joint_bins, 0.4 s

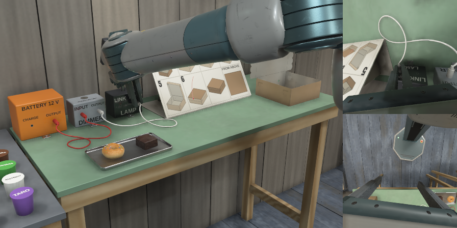R joints 107 31 -77 138 -65 93 -71, 359 -108 334, 0 0 -100, 0 100 0, 128. L joints 70 28 -70 51 80 -64 29, 853 248 54, 31 -28 -91, -14 93 -34, 12. Torso joints 728. Base. Camera -398 703 522, 84 -40 -36, -43 -90 -2

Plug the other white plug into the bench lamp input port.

128 128 128 127 128 128 127 255 128 127 128 125 128 128 126 0 128 128 128 128
